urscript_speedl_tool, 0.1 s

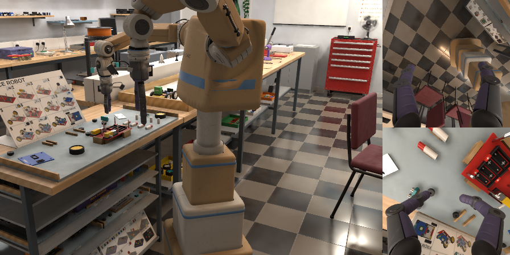R -398 498 1706, 2 100 -1, 9 -1 -100, 56, tips 0 -40 141, 0 33 132. L -140 288 996, 0 100 0, -24 0 97, 126, tips 0 75 146, 0 -74 147. Base. Camera 588, 0 32 95, 100 -2 0

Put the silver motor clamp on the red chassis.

speedl(in_tool([0.008, -0.153, 0.022, 0.00, -0.01, 0.96]), a=5) # right
rq_move(151) # right
set_thumb([0.000, 0.000, 0.000]) # right
set_index([0.000, 0.000, 0.000]) # right
speedl(in_tool([0.000, 0.000, 0.000, 0.00, 0.00, 0.00]), a=5) # left
rq_move(0) # left
set_thumb([0.000, 0.000, 0.000]) # left
set_index([0.000, 0.000, 0.000]) # left
set_base([0.000, 0.000, 0.00])
